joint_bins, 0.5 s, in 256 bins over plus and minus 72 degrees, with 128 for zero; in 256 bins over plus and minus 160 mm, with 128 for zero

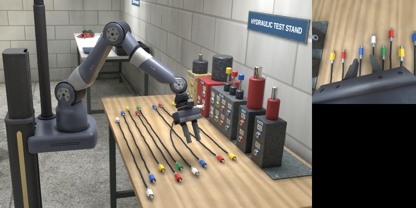R joints 32 45 76 -30 38 58, 530 -373 104, 18 -47 -87, -94 -35 0, 36. Torso joints 515. Base. Camera 47 -1688 694, 23 92 -30, 97 -23 2

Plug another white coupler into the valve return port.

140 145 107 125 138 141 84 128 128 128 128
